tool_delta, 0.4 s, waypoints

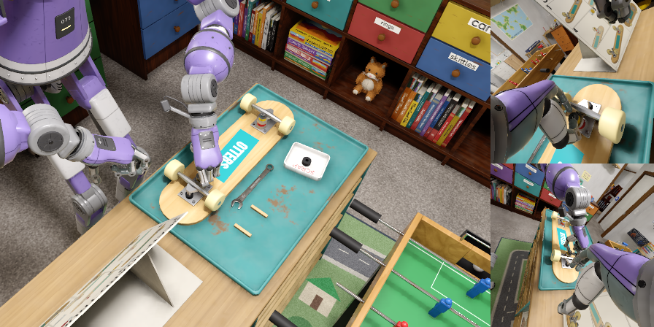R -202 791 558, -1 100 0, 91 1 41, 74, tips 14 2 124, 24 91 126, 7 92 125, -10 40 66. L -28 903 642, -1 100 1, -28 -1 96, 7, tips 18 -31 106, 18 -63 108, 7 -44 74, -10 -40 66. Base. Camera 967, 7 79 60, 100 -9 0

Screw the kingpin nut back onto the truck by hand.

R500500500500500500501t500500500i500500500m500500500r500500500 L500502499502499391499t500500500i500500500m500500500r500500500 B500500500
